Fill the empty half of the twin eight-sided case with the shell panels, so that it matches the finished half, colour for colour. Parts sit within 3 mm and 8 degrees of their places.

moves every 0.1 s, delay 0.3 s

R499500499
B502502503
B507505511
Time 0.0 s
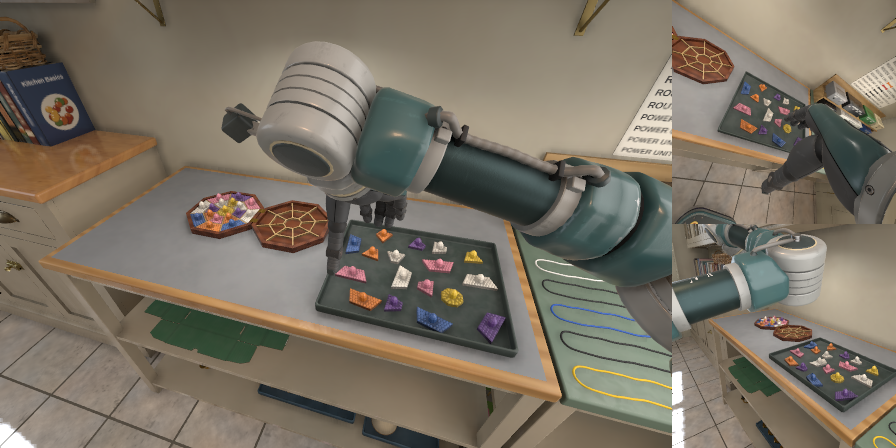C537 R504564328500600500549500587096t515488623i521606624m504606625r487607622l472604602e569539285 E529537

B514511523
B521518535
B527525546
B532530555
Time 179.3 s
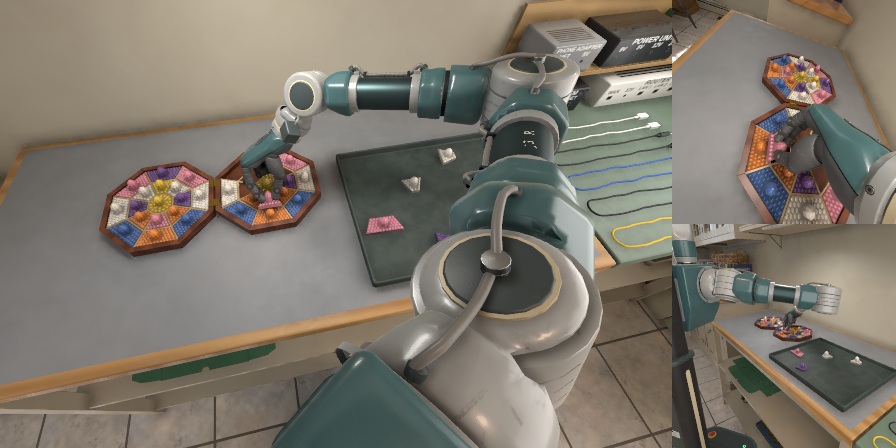C557 R463623346504595468400506505008t514534624i523556625m506558626r490543556l478541551e562560338 E454557

R499500505503500501500
R499500503506500501500
R500501500509500502500
R500501497512500502500
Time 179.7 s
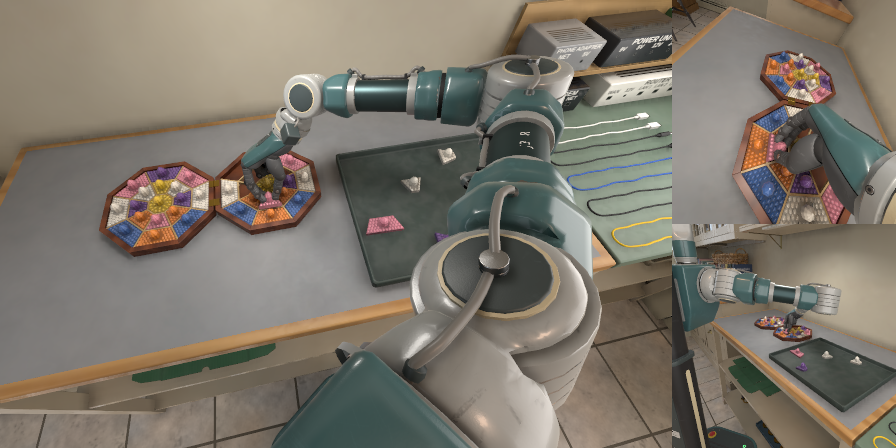C557 R462624348504595469400506505008t514534624i523556625m506558626r490543556l478541551e561561339 E454557

R501502495514500503500
R501502495515500503500
R501503494513500503500
R501503494511500503500
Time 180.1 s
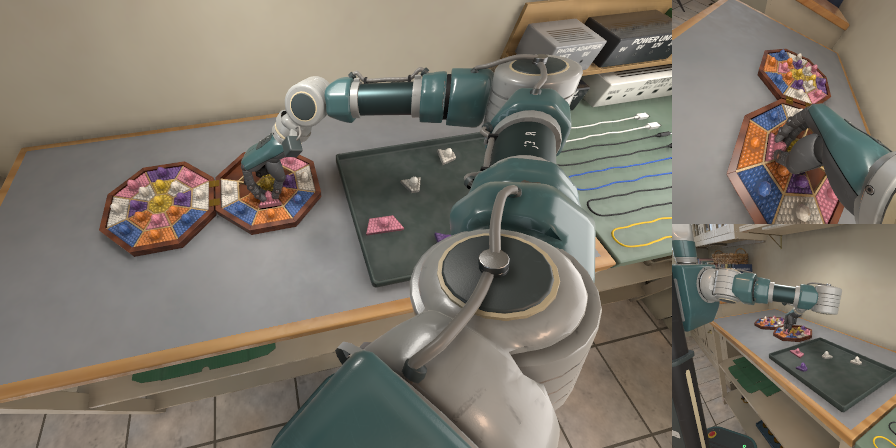C557 R462625349501598482400502505008t514534624i523557625m506557626r490543556l478541551e563560338 E454557

R501501496507500502500
hold
hold
hold
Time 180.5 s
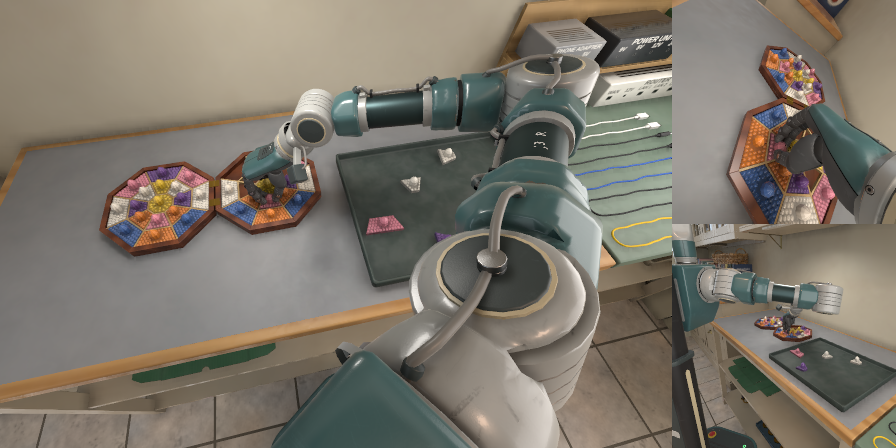C557 R462626348497600499400497505008t514534624i523557625m506557626r490543556l478541551e566559336 E454557

Rt500508498i499496499m500495498
R500498499t500501500i500499500m500499500
Rt500499500i500501500m500501500
Rt500499500i500502500m500502500
R500499498t500498499m500502499
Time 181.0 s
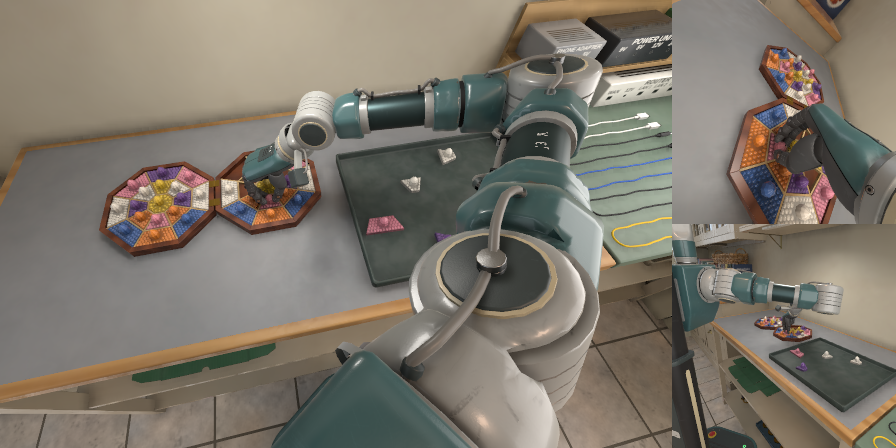C557 R462626348497600500400497505009t514534624i523557625m506558626r490543556l478541551e567559336 E454557

R500498498t500498500i500503500m500503500
R500496498t500492500i500509500m500511500r500498504l500499502
R500493498t500490500i500512500m500513500r500499503l500498505
R500488498t500492500i500510500m500512499r500498507
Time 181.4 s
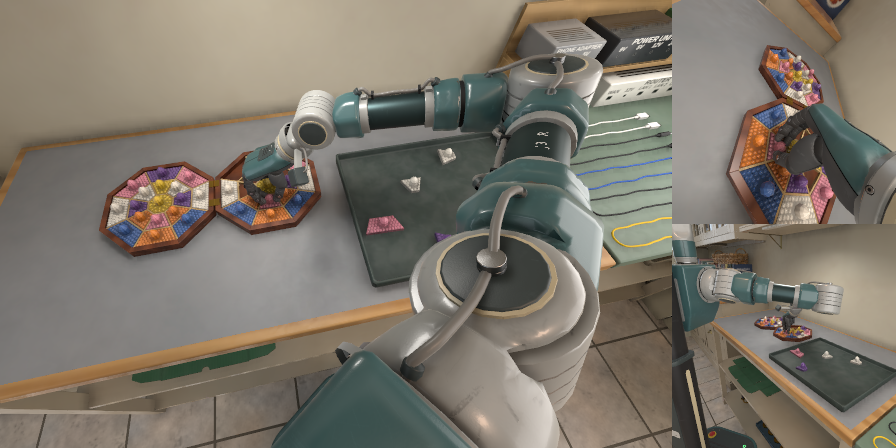C557 R463626348497600500400497505013t515531624i524559625m506560626r490543556l478541551e567559336 E454557

R501484498m500509500r500500504
R509482496500499500500m500502500r500500504l501500502
R519483493500498499500m500499500r500500502
R532485490500496499500r500500502l500500502
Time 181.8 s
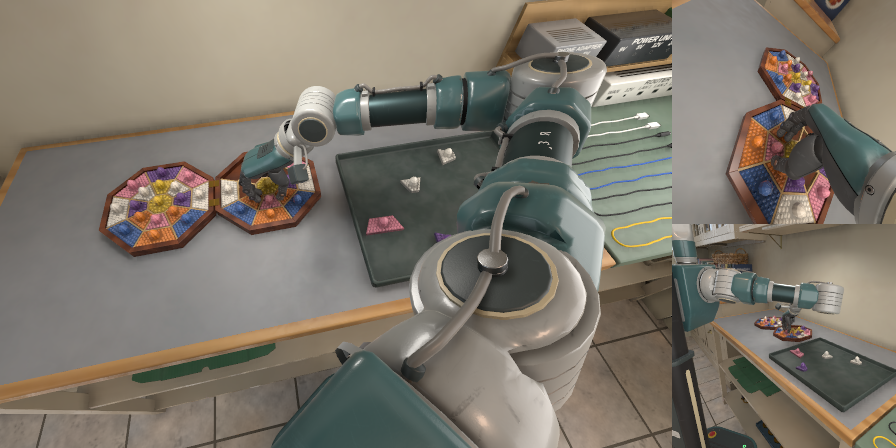C557 R463623347497600500400497505034t515522624i524570625m506572625r490542560l478540555e567558336 E454557

R541489487500495499500m500498500l500500502
R549493485500494499500r500499502
R552495484500493499500
R553497484500493499500
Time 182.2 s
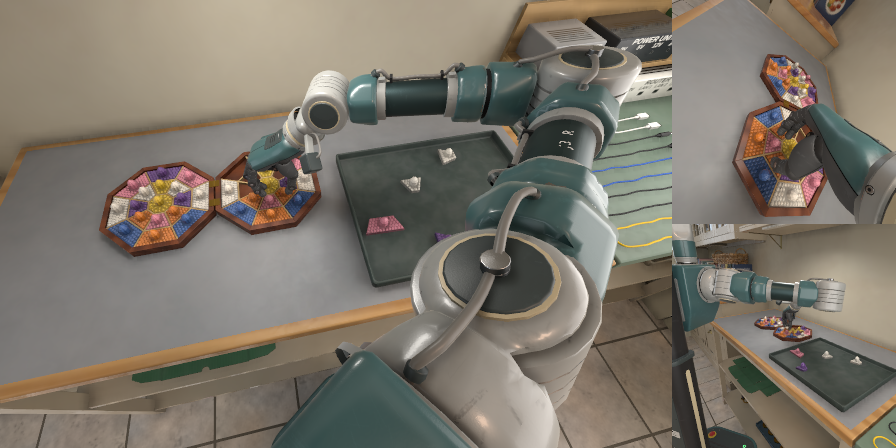C557 R470616346497600500400497502037t514521624i524572625m506573625r490541564l479539557e574554331 E454557

R553498484500493498500l500500501e533480459
R554500484500493498500
R554500484500493499500
R554502484499493499500
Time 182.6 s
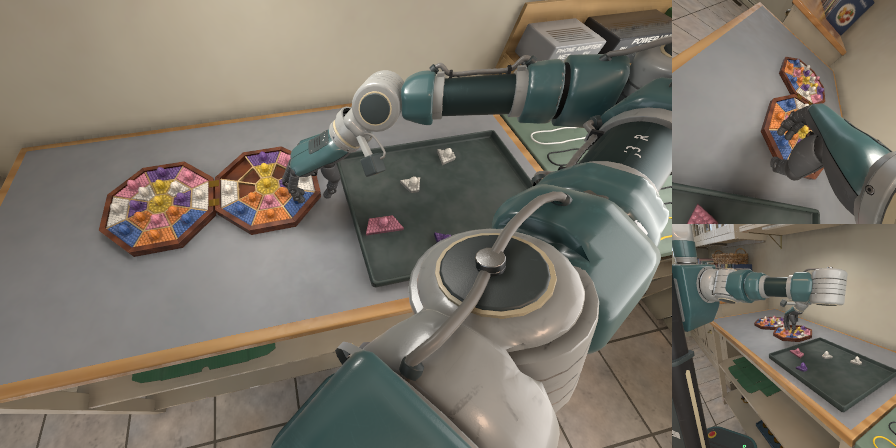C557 R490614340498600500400498493036t514521624i524572625m506572625r490540566l479539559e589544318 E454557

R554503484499493499500
R554504485500493499500
R554505485500493499500
R553507485500493499500
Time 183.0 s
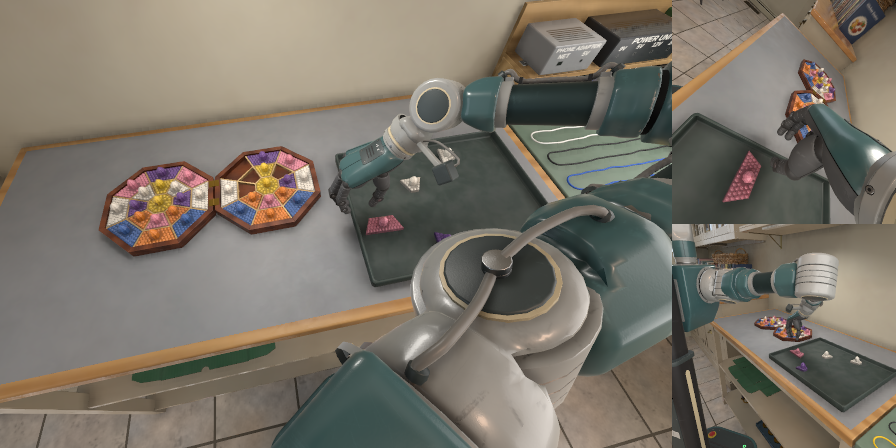C557 R512614334499600500401499484036t514521624i524572625m506572625r490540566l478539560e600537300 E454557

R552508485500494500500e509502462
R546507487500494500500e507503468
R538506489499495499500e504502478
R527505493499496498500
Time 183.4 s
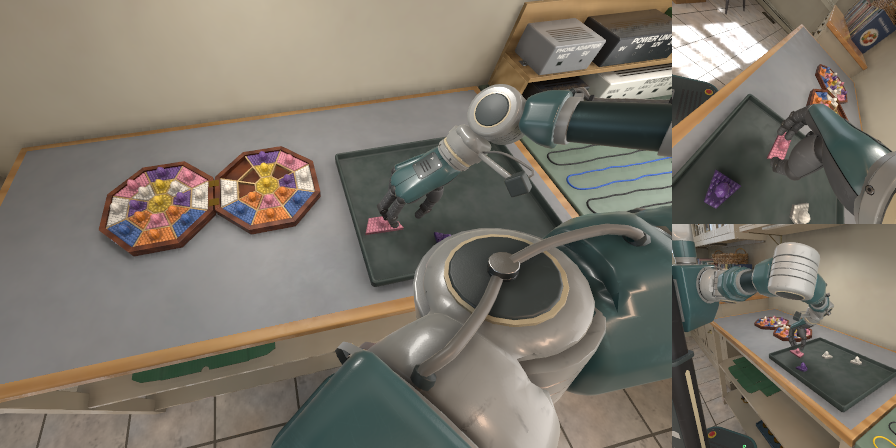C557 R534616328500600500403500475036t514521624i524572625m506572625r490540566l478539560e606534282 E454557

R518503495
R510501497500499499500
R504500498500499500500
R501500500
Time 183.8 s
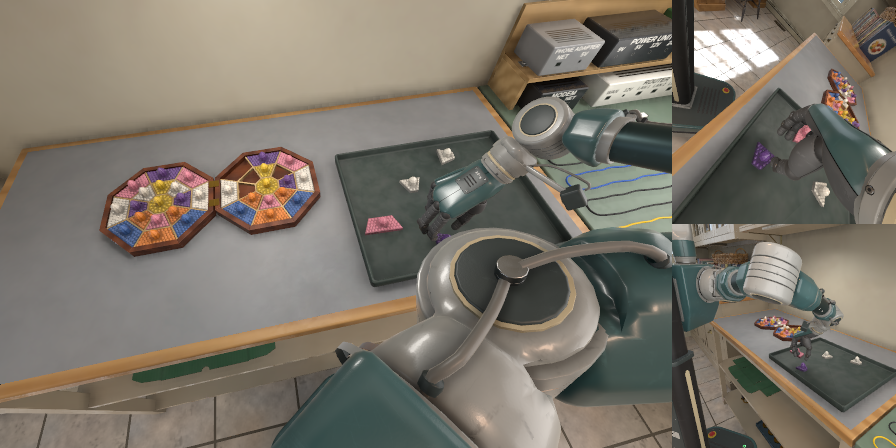C557 R550619323499600500405499468036t514521624i524572625m506572625r490540566l478539560e607535271 E454557

hold
R499500500
hold
hold
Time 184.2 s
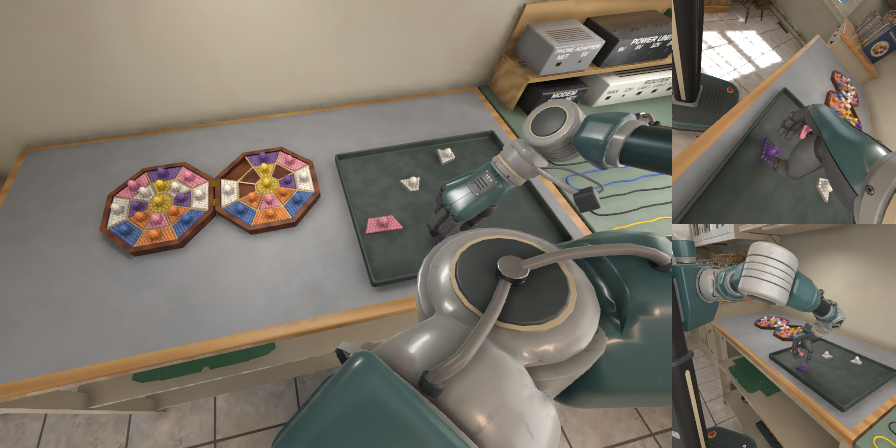C557 R554619323499600500406499467036t514521624i524572625m506572625r490540566l478539560e608535269 E454557

hold
R498500501
hold
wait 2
R498506501t501503500i500497500m500497500
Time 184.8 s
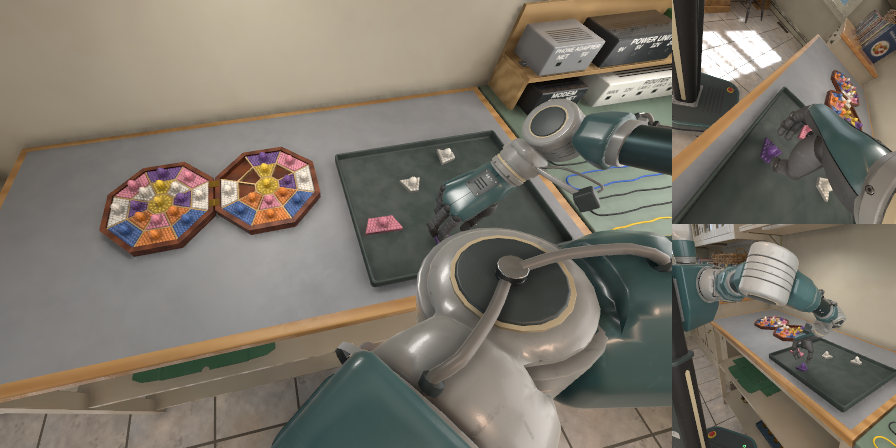C557 R554619323500600500406500467036t514521624i524572625m506572625r490540566l478539560e608535269 E454557

R498512502t501505500i500495500m500495500
R498516502i500495500
R498515501t500505500i500495500m500495500
R498511500t500504500i500495500m500495500
R499507500t500504500i500495500m500495500
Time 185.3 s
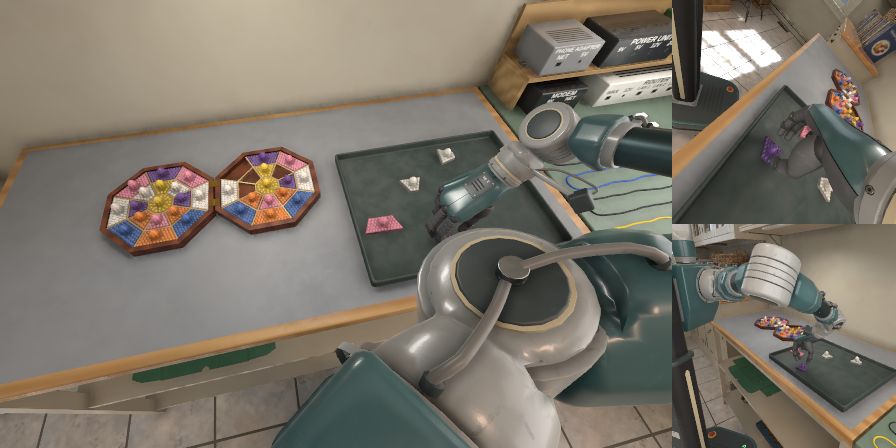C557 R553622323500600500406500467031t515523624i524569625m506570625r490540566l478539560e608536271 E454557

Rt500504500i500495500m500495500
Rt500504500i500495500m500495500
Rt500504500i500494500m500495500
Rt500505500i500494500m500495500
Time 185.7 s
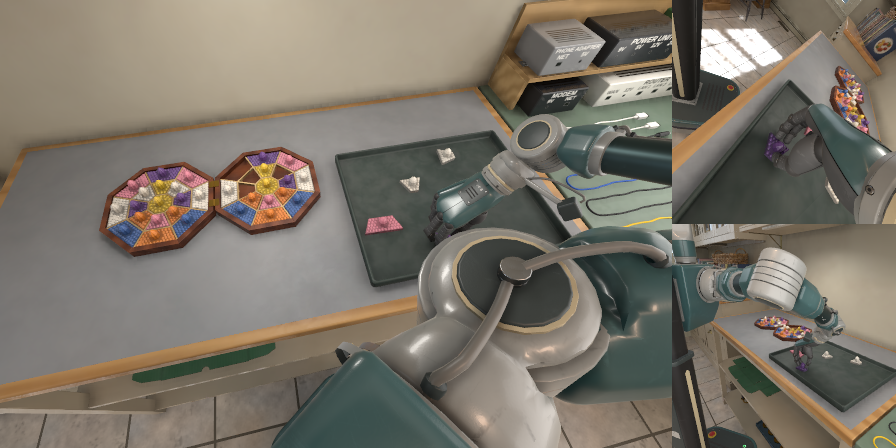C557 R553627324500600500406500467020t515529624i524563626m506564625r490540566l478539560e608538273 E454557

Rt500505500i500499500m500495500
R499500500t500501500m500495500
Rt500504499i499496499m500499499
R499500500t500510497i499492498m500497498r500500499l501500499
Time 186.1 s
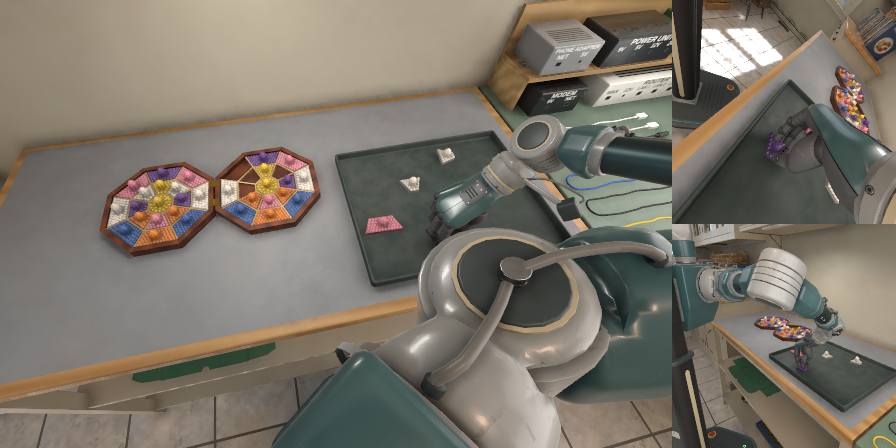C557 R553627324500600500406500467011t515532625i524558626m506558625r490540566l478539560e608538273 E454557

R499499500t501515496i498490497m500495497r500500497l501500497
R499498500t501515495m500494497
R499496499t502515495i498490497r500500497
R499493499t502515495m500494497r500500497l501500498
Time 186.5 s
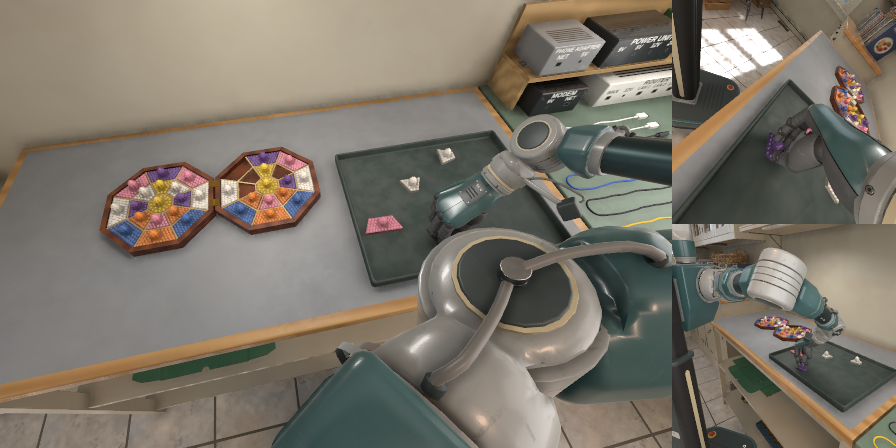C557 R553626324500600500406500467009t515533625i524557626m506556625r490540565l479539559e608538273 E454557

R499488499t502515495l501500498
R499483499i497490496m499493497r500500497l500500498
R499482500t502516495r500500497l500500498
R499483500i497489496l500500498
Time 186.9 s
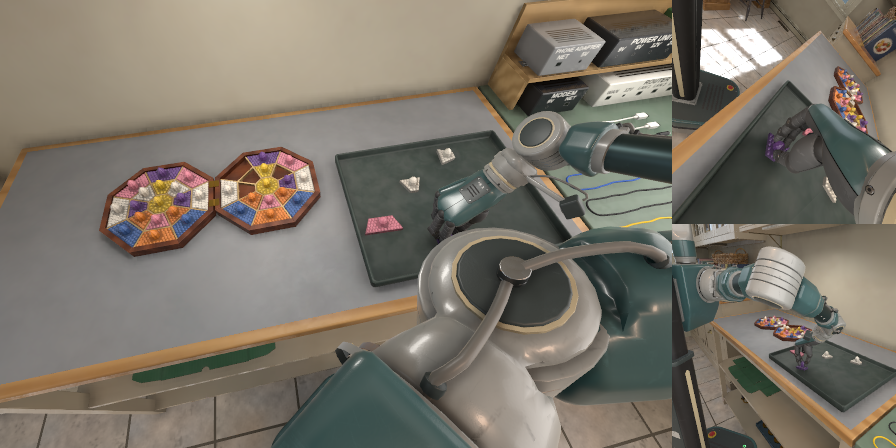C557 R553625324500600500406500467008t515534624i525557626m507556625r491540562l479539556e608537273 E454557

R499488500t503517495r499501497l500501498
R499493500
Rt503518494l500501498
Rr500501499
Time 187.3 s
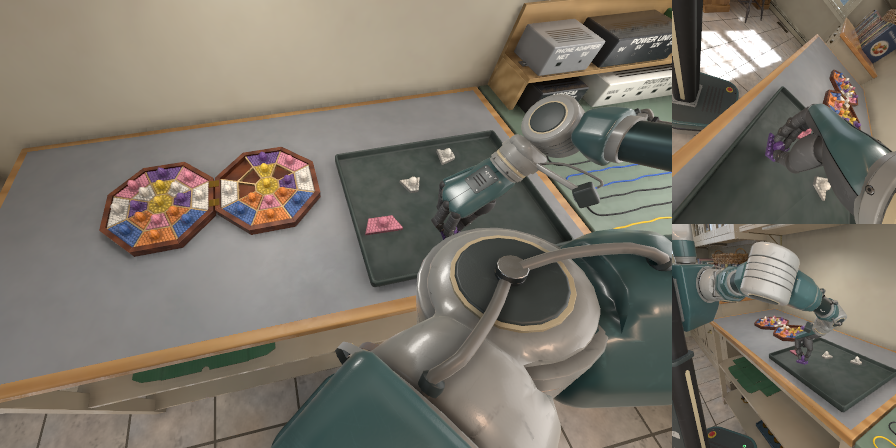C557 R553618324500600500406500467008t515533625i524557626m506555625r491540559l479540553e608535270 E454557

Rl500501499
Ri498488495r500502499l500501499
R497499500
R491499502
R483498504
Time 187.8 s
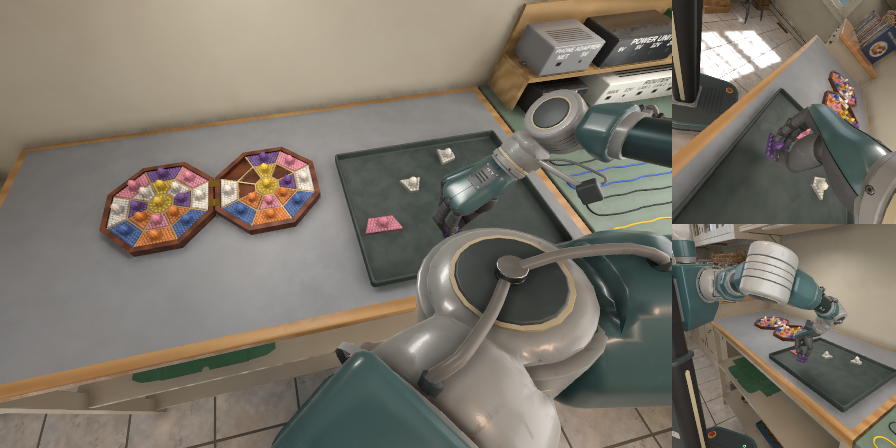C557 R553617324500600500406500467007t515534625i524557626m506555625r490541556l478541551e608535269 E454557

R474497507
R465496510500499500500
R456495513
R450494515
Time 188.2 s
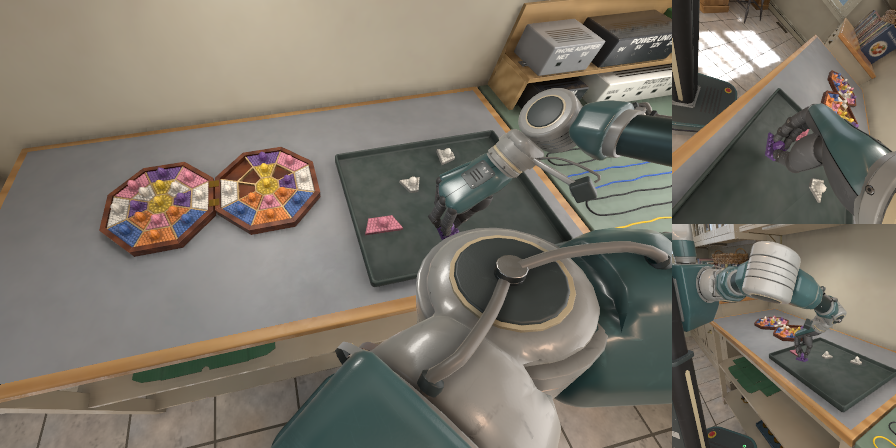C557 R550616325500600500406500467007t515534625i525557626m506555625r490543556l478542551e607535272 E454557

R447494516
R447495516500499501500
R447496515500499503500
R447496516499499504500
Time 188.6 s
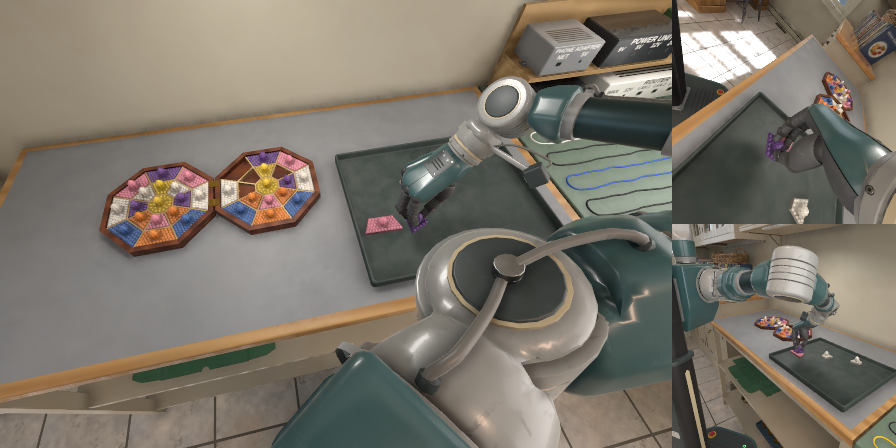C557 R534615330500600500406500466007t515534625i525557626m506555625r490543556l478542551e605536285 E454557

R448497516499500506500
R448498516499500507500
R449499515498499509500
R449499515498499510500t504518494i496487495
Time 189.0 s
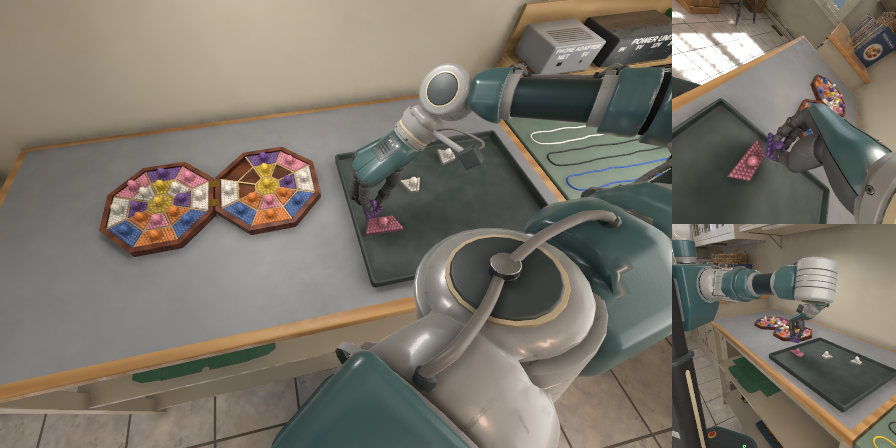C557 R513613336497600499406497465007t515534625i525557626m506555625r490543556l478542551e598541303 E454557

R449501515498500510500
R449502515498500510500
R450503515498499510500
R450503515499499509500
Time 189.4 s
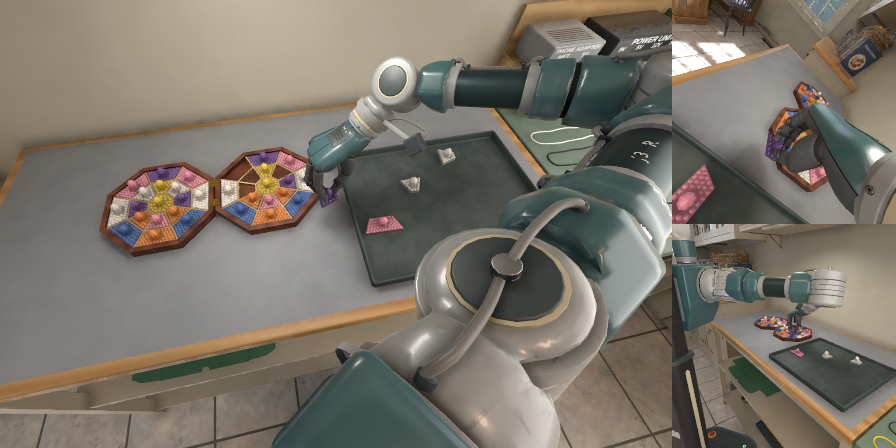C557 R492613343486599495408485464007t515534625i525557626m506554625r490543556l478542551e588547319 E454557

R449503515499500508500
R450504514499500507500
R456504513499500505500e464513519
R464503510500500503500e469508515
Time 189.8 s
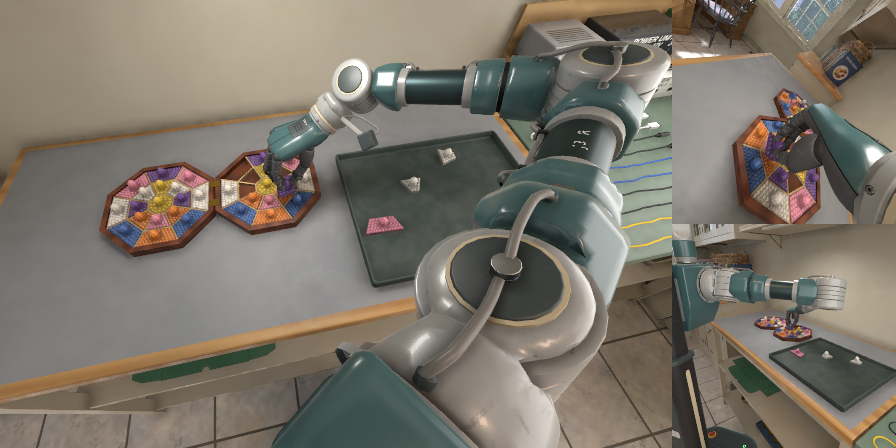C557 R471614349474596492411472464007t515534625i524557626m506554625r490543556l478542551e575553331 E454557

R474501507501500502500
R482501504
R490500502
R495500500
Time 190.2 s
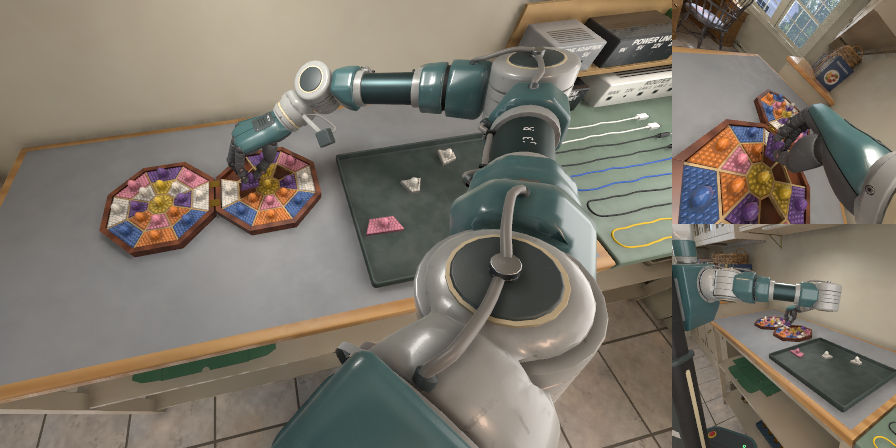C557 R452616355467594490413466464007t515534625i524557626m506554625r490543556l478542551e560558339 E454557

R498499499
hold
hold
hold
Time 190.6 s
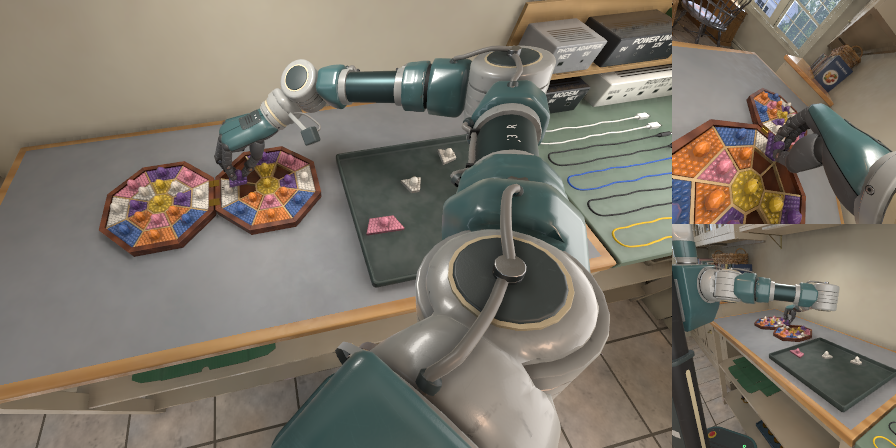C557 R447616357466594491414465464007t515534625i524557626m506554625r490543556l478542551e556559341 E454557

hold
R501499498
R501499497
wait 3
R500507499
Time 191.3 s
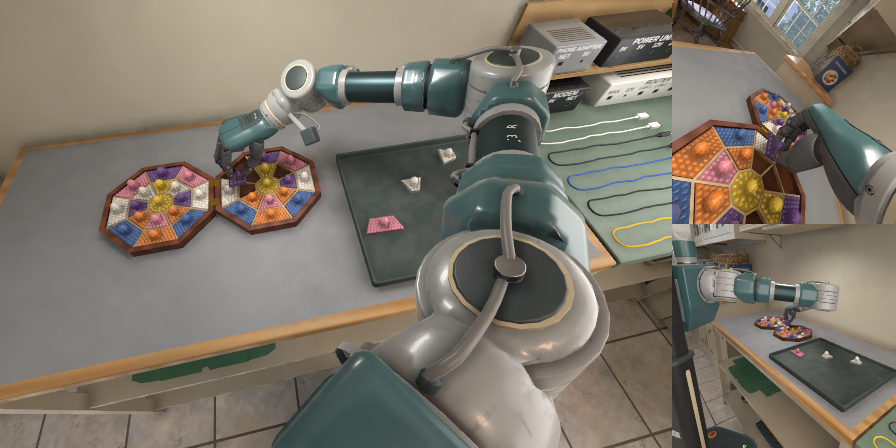C557 R447616357466594491414465464007t515534625i524557626m506554625r490543556l478542551e556559341 E454557

R501514499499500500500
R501517499
R500515499
R500511498
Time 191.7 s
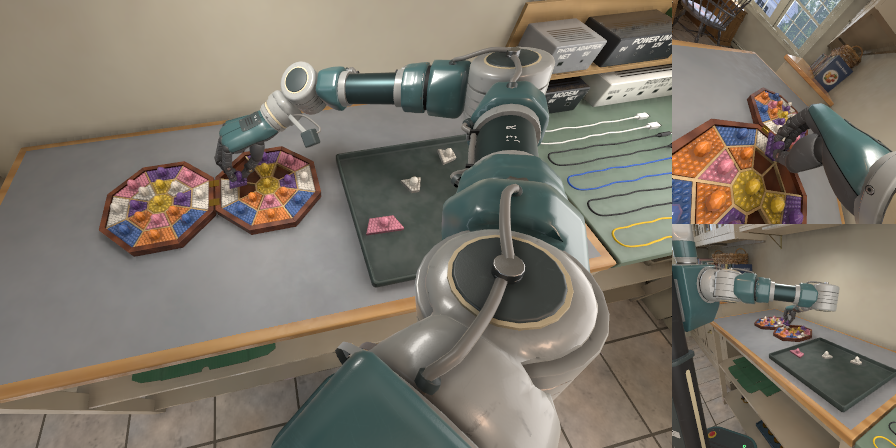C557 R447618357466594491414465464007t515534625i524557626m506554625r490543556l478542551e556560341 E454557

R501507498
R504503499501500499500
R507501500501500498500
R507499500501500497500
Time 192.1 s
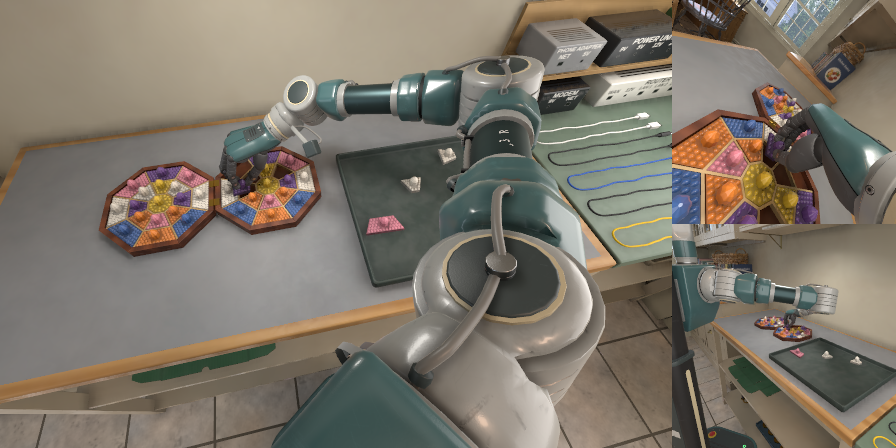C557 R447623356466593490414465464007t515534625i524557626m506554625r490543556l478542551e555562341 E454557

R505500500501500495500
R502501499502500491500
R499501497502500488500
R497502497503500486500e484488507
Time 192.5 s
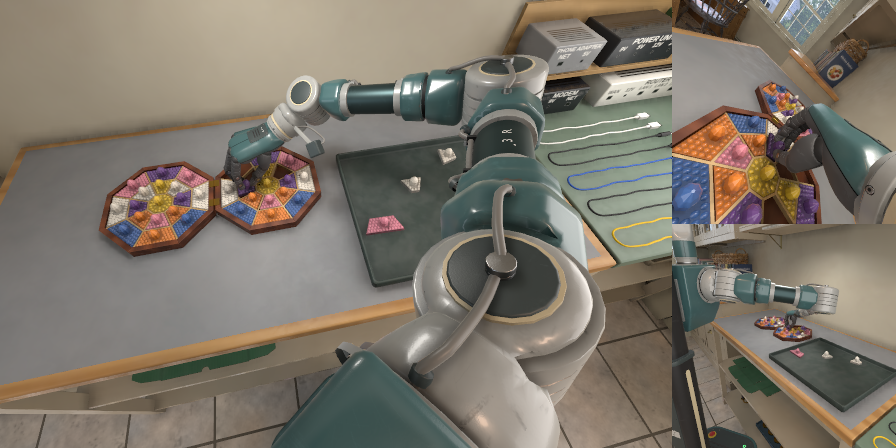C557 R450624357469595491412468464007t515534625i524557626m506554625r490543556l478542551e555562341 E454557

R496503497503499485500
R496503497503500486500
R497503497503500488500
R498502497502500493500
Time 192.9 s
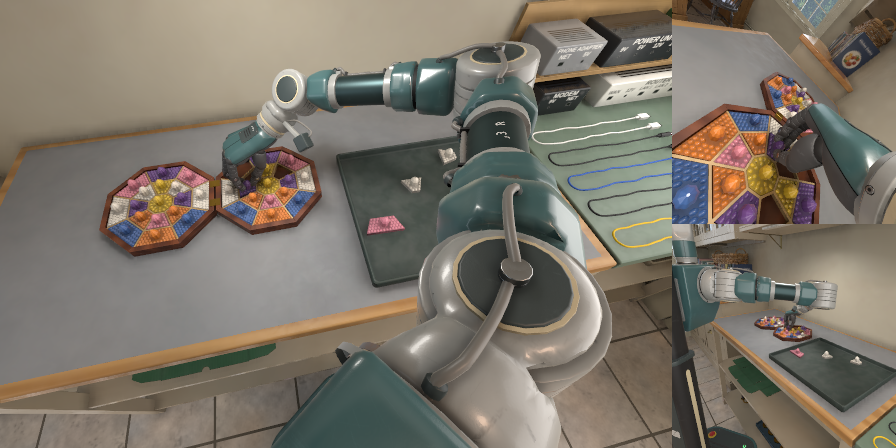C557 R449625357484599494409483463007t515534625i524558626m505555625r490543556l478542551e552559343 E454557

hold
hold
hold
R501499498t501509498i499493498m500497499
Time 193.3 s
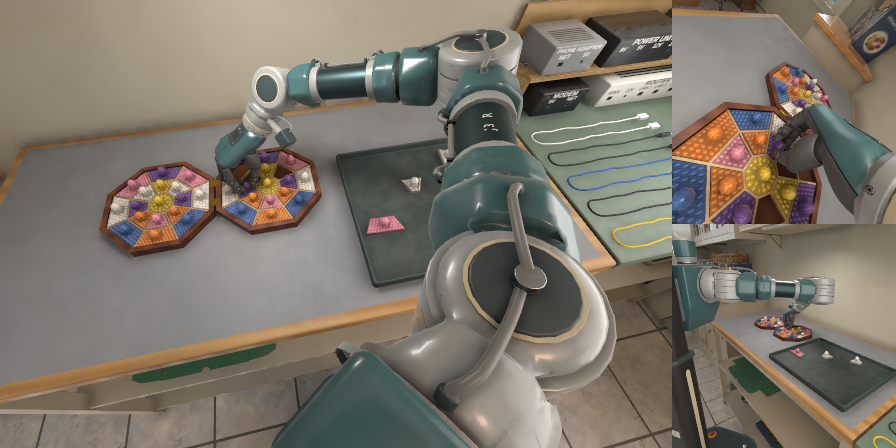C557 R449626357498600497407497463007t515534625i524557626m505555625r490543556l478542551e546556345 E454557

Rt500501500i500499500m500499500
Rt500499500i500501500m500501500
R500499498t500498500i499501500m500502500
Rt500498499i499502499m500502499
R500498498t500497500i499502500m500503500
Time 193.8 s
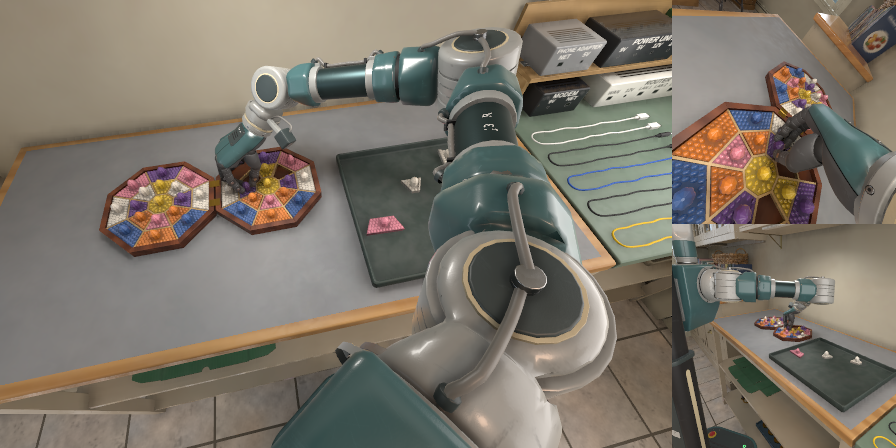C557 R449626357498600497407497463009t515533625i525559627m505555626r490543556l478542551e546556345 E454557

R500496498t500493500i500511500m500511500r500500503l500499503
R500492499t500488500i500514499m500516500r500499504
R500488499t500492500i500510499m501514500r500498507l501498506
R501484499i500504499m501507500l500499504
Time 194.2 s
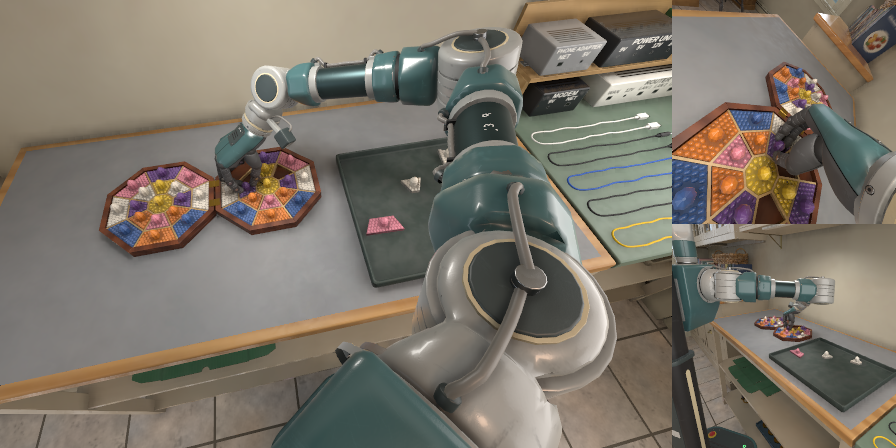C557 R449626357498600497407497463014t515531625i524562626m505558625r490543556l478542551e545556345 E454557

R510482499500498500500r500501504l500500503
R520482500501496500500i500499500r500500502l500500502
R533486500501493499500r500500502
R542489500501491499500
